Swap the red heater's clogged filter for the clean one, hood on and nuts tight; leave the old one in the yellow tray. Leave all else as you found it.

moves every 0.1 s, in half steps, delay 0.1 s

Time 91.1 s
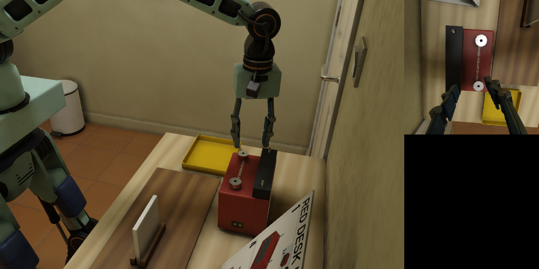C532 R531617430500600500400500501058e448520429

R523502460500528500500
R521502466500524500500
R516502475500520500500
R513502480498516499500
R510500485498512499500
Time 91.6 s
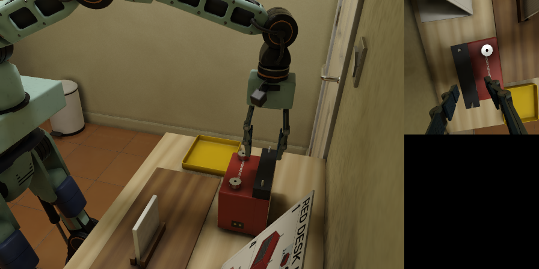C532 R536618421500600501403500525058e451527428

R506500490
R503502495500502500500
hold
hold
hold
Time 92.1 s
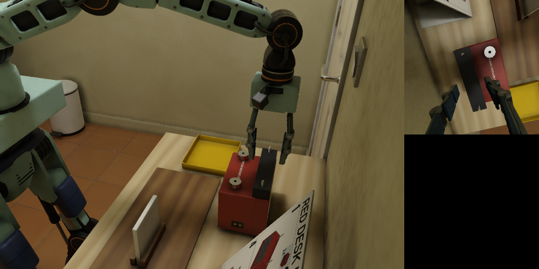C532 R537618419500600500404500529058e452529428

R500518500
R501536498500498500500
R501544498
R503538499
R500532500
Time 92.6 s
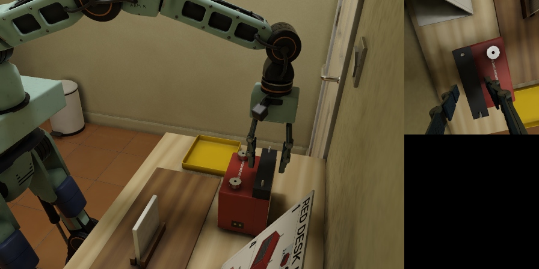C532 R537626419500600500404500528058e453533427

R501524498500498500500
R500514500
hold
hold
R500498500500500500460
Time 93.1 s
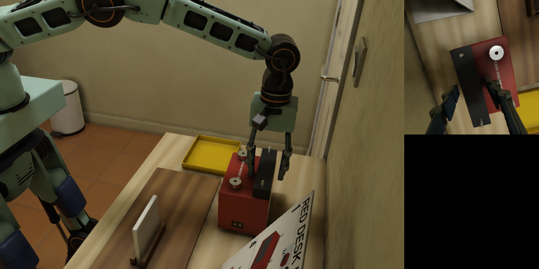C532 R538629419500600500404500527058e454534427

R500500500500500500460
R500500500500500500460
R500500500500500500460
R500500500500500500460
hold
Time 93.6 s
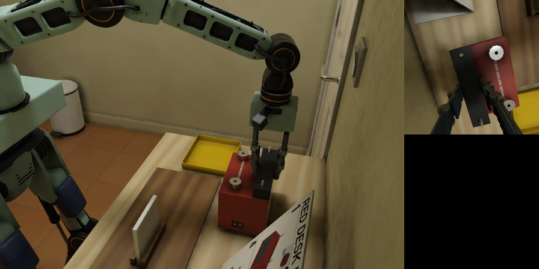C532 R538629419500600500404500527037e454534427

hold
hold
R500476500
R497450501
R485430502
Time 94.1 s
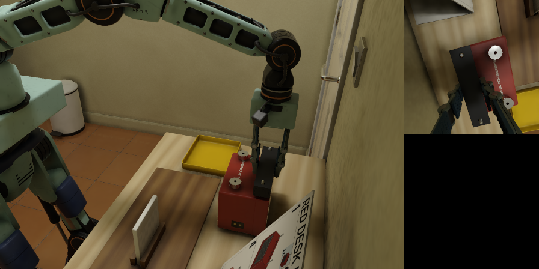C532 R537624419500600500404500527037e453532427

R466430505
R437452510
R409482514500502500500
R393498516
R392500517
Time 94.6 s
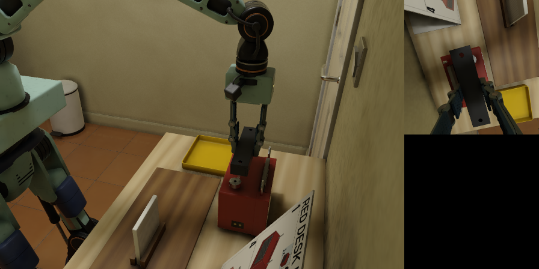C532 R518614422502600500404502528037e438507427

R395504517
R399512517502502504500
R416540513
R440570509
R469594504
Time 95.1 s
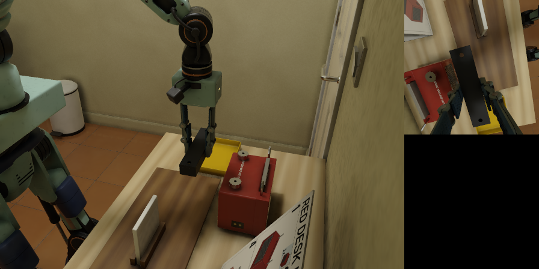C532 R494623425501600500404500529037e426497428

R490602501499500502500
R498598499
R502584501
R500570500
R499558502
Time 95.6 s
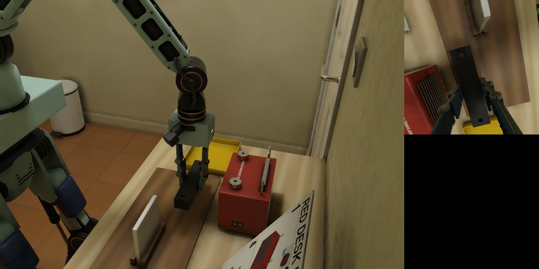C532 R493648426499600500404499529037e439509426

R499544502
R500532500
R501524498
R500518500
R500510500
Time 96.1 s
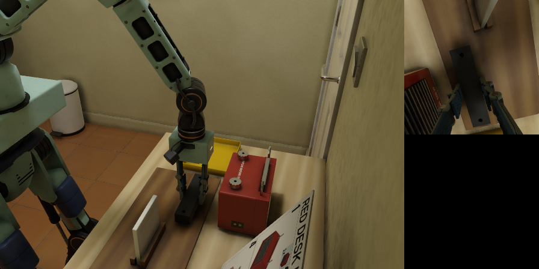C532 R493657426500600500404500529037e443515425

R500502500
hold
hold
R500500500500500500519
hold
hold
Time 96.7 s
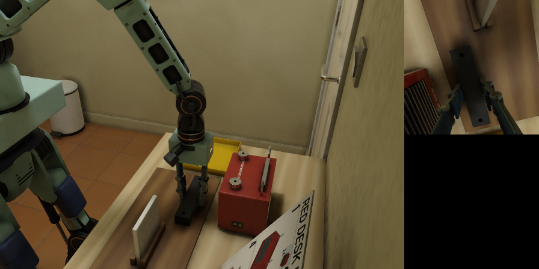C532 R493657426500600500404500529045e443515425

hold
hold
hold
R500496500
R500476500
R500452500500500500478
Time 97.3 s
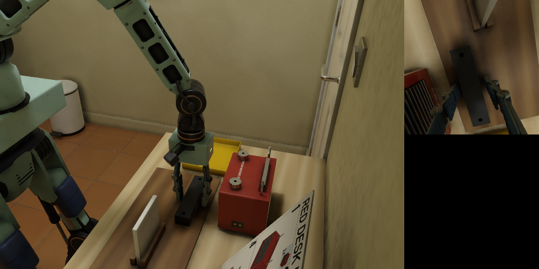C532 R493655426500600500404500529056e442513425

R500428500
R500412500
R500404500
R504398500
R519402496
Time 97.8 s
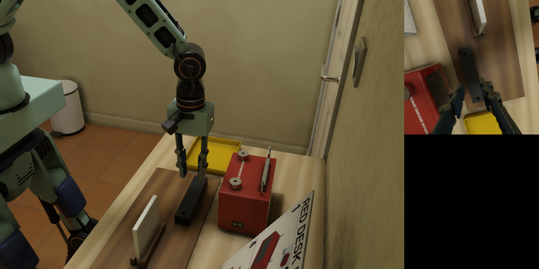C532 R493634426500600500404500529034e433502427

R539412494
R566436489
R588460487
R599486484
R602502484
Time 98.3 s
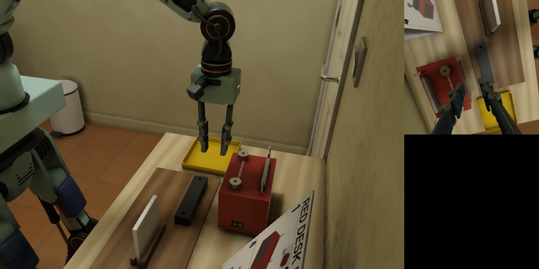C532 R512615423500600500404500529034e435504427

R595510484
R584510487
R572508491499498497500
R559506492
R545504493
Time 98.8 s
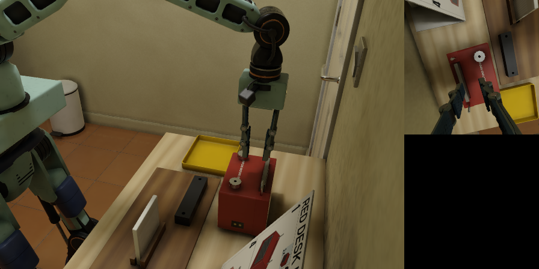C532 R534617419499600500404499528034e449524427

R532504494
R515502498
hold
hold
hold
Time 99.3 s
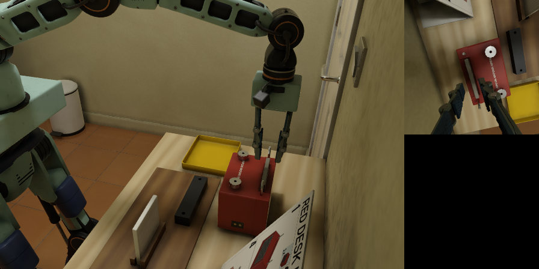C532 R538617419500600500404500528034e452530427

R500520500
R500538500
R500546500
R500544500
R500536500
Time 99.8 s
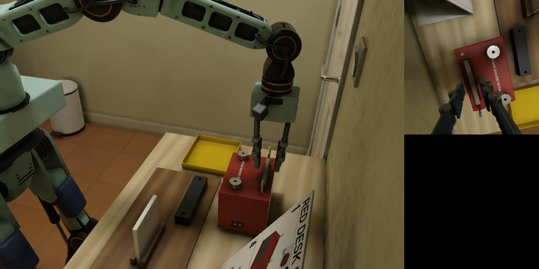C532 R538626419500600500404500528034e453533427

R500524500
R500512500
R500504500
hold
R500500500500500500466
hold
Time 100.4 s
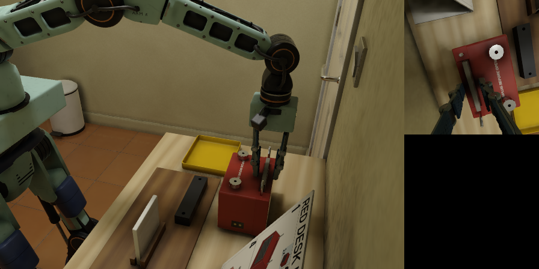C532 R538630419500600500404500528034e454534427

hold
hold
hold
hold
hold
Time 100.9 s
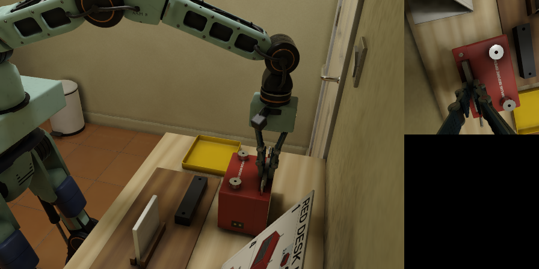C532 R538630419500600500404500528009e454534427

hold
R500476500
R500450500
R500426500
R500412500
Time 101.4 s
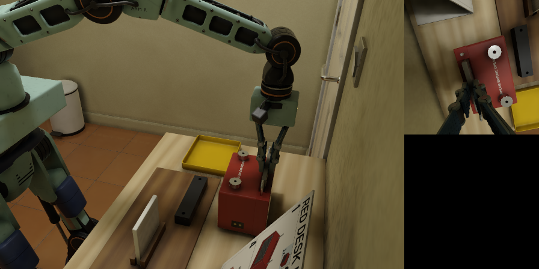C532 R538623419500600500404500528009e452530427

R500400500502504501500
R500398504506512499500
R491406518513530499500
R479416534520544498500
R462448561522546499500
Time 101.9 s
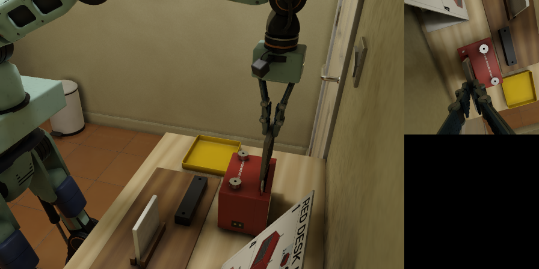C532 R536596421502600506410499543009e447519427

R450480580522544499500
R445496591521542501500
R445498588521540504500
R445500588522540507500
R445502588524542508500
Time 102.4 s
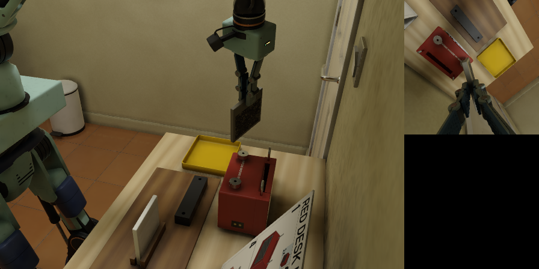C532 R523592444508597524435487575009e431500430

R446512589525542509500
R450524587526544511500
R459544581529546514500
R466560573530548516500
R476578558531546519500
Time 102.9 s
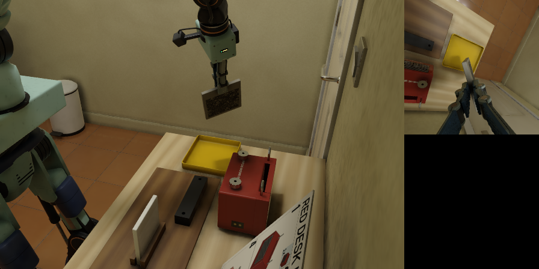C532 R509599467513590542473462589009e424494432

R484586544529542518500
R494588529525536516500
R501582517522530514500
R503568511519524512500
R502558508514518508500
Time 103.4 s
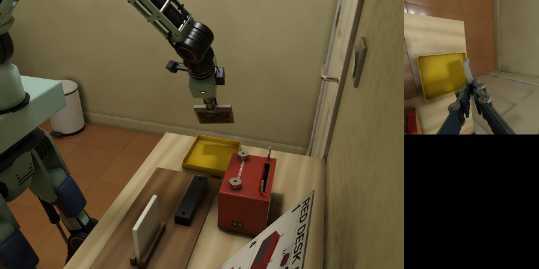C532 R507621477517580558512440579009e434505423

R503542507510512506500
R501530506507508507500
R502516501503506502500
hold
R498500499500500500500
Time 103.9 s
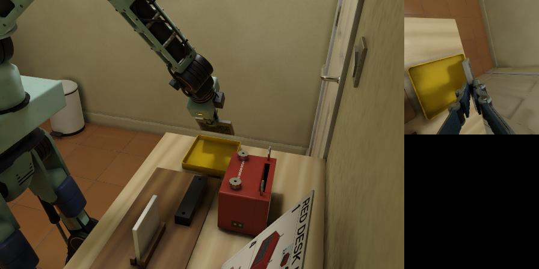C532 R507630478518577562522436573009e438511420

hold
hold
R502516501
R502534501
R502544504
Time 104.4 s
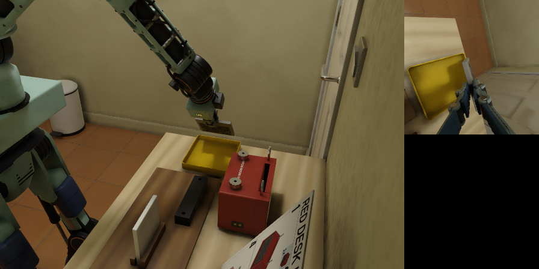C532 R507631478518577562522436573009e438512419

R502542501
R502534501500502500500
R502526501500502500510
R501514503500500500509
hold
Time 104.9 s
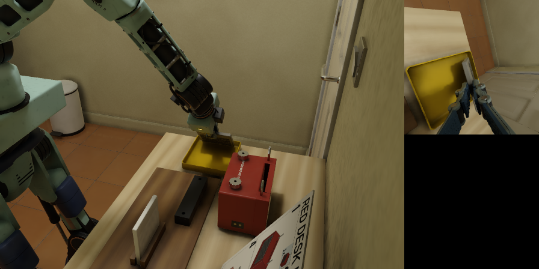C532 R508641479519577562523436573011e443519417

hold
R500500500500500500517
R502506508
R503512514
R501526506
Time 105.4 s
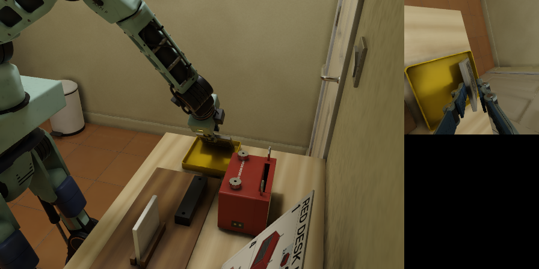C532 R508642480519576562523436573029e443520417

R498538492
R496542483
R495540482
R495532482
R495522485
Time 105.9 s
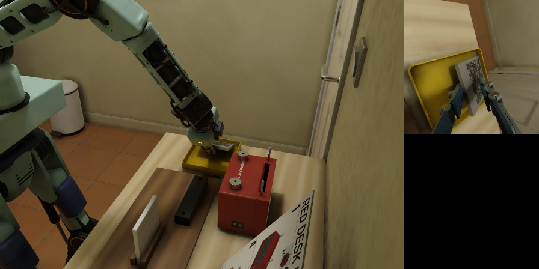C532 R507653478518576562523435573035e446529413

R497512486
R496504491
hold
hold
R500500500
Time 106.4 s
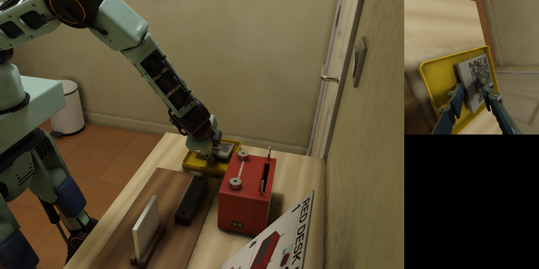C532 R506655475519576562523435573035e446530411

hold
R499498497
R496494488
R493490477e490484496
R491478469
R491462466
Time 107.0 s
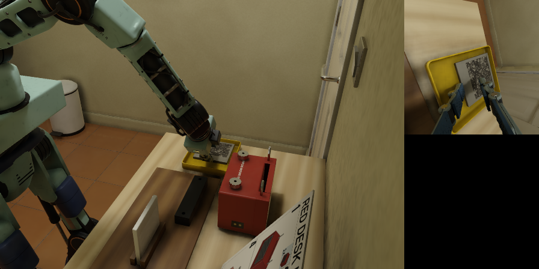C532 R505653472519576562523436573035e445529411

R487446457
R483430452498498499500
R481418451488486493500
R482410453479472484500
R482406458474464481500
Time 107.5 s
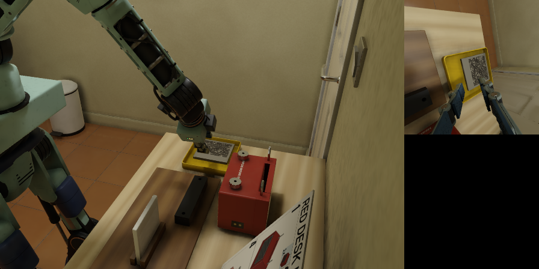C532 R501635459518579558514439578035e435514410

R481408455471460482500
R474416444470454484500
R467434432470452484500
R463454416472452485500
R459472408472454487500
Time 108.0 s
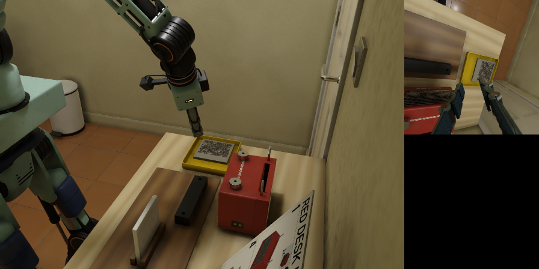C532 R492612441513591540467466588035e417492420

R456488404475456491500
R455496403475456494500
R456500401475456494500
R453502402477454495500
R455508403476454497500
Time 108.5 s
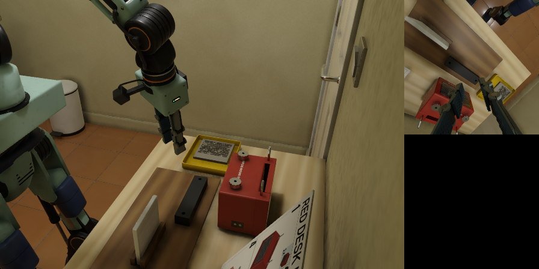C532 R480610414507597522431489571035e408489418

R458514405477454500500
R464526418478456501500
R469540433480458502500
R475546449482464503500
R485544464485472502500
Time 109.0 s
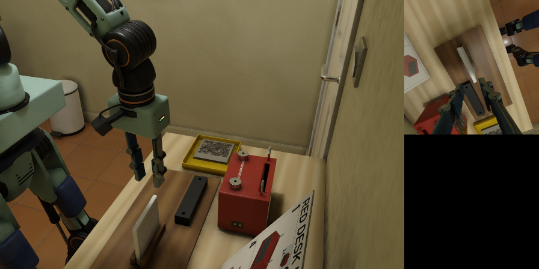C532 R471617395502600507409499542035e407490415

R490536478489480503500
R494528487494486501500
R497514493497494501500
hold
R499500502
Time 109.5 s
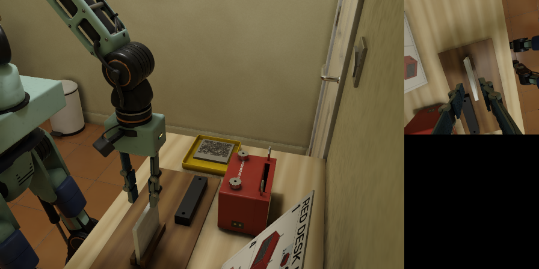C532 R469625390500600501404500529035e411493412

hold
R500502500
R502516501
R502530501
R502538501500498500500
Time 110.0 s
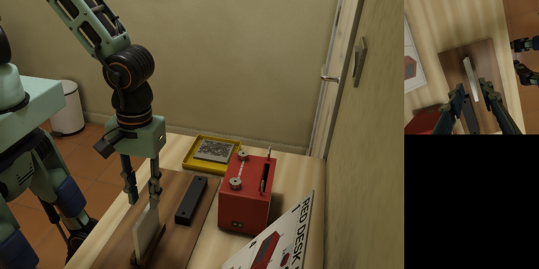C532 R469627390500600500404500529035e412493412

R503534499
R500528500
R502520501
hold
R500502500
